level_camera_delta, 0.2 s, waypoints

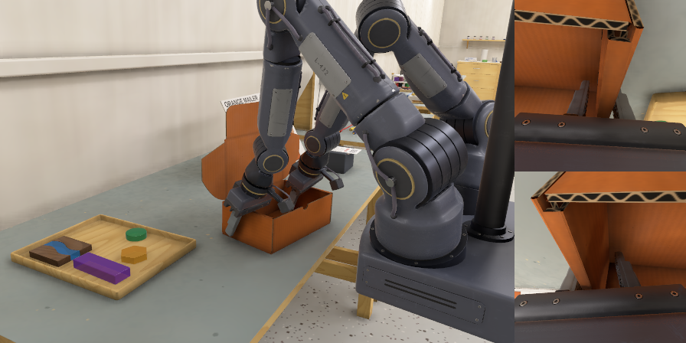R 118 429 1140, -20 88 43, -65 20 -73, 40. L -39 432 963, -32 90 29, -66 0 -75, 30. Base. Camera 462, 1 29 96, 100 -2 0

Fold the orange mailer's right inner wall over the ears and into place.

R501500500501500500505 L501502501500500501502 B500501500
